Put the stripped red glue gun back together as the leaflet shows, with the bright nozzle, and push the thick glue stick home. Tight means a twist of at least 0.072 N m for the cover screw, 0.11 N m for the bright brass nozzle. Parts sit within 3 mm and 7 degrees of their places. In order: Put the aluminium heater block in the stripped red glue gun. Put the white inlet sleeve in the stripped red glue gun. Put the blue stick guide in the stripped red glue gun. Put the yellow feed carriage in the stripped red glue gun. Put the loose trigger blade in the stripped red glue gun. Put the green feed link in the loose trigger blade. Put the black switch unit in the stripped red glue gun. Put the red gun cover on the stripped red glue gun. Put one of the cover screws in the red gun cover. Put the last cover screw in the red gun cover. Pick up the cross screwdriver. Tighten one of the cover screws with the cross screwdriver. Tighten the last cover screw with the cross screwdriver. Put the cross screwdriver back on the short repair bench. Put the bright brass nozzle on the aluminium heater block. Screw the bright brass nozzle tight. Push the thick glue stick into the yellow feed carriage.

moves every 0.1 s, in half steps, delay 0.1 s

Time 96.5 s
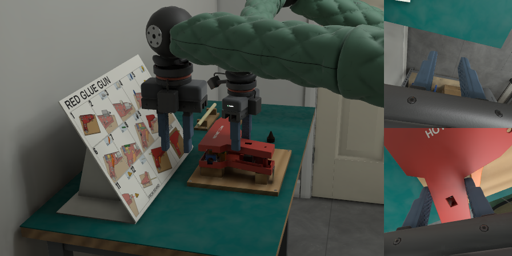C520 R525624547500600500551500586048e569544663 L488597479500600500596500471032e588544400

R504500499
R504508499498500498500
R504516499
R502518502
R502516502
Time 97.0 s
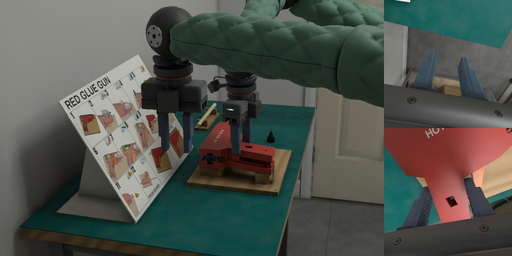C520 R525627547501600499551500586048e568546663 L488597479500600500596500471032e588544400

R502514502
R502510502
R502504502
R502502502
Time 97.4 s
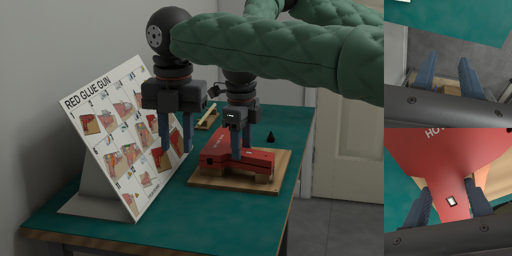C520 R525630547501600499551500586048e568547663 L488597479500600500596500471032e588544400

hold
R502500502498500500500
R502500502
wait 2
R502498500498500498510
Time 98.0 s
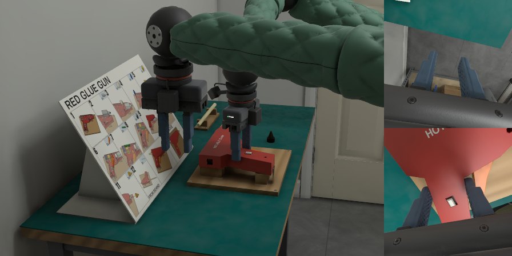C520 R525630547500600500551500586048e567547663 L489597479500600500596500471032e588544400

R502498500498500498506
hold
R502498502
R502494502
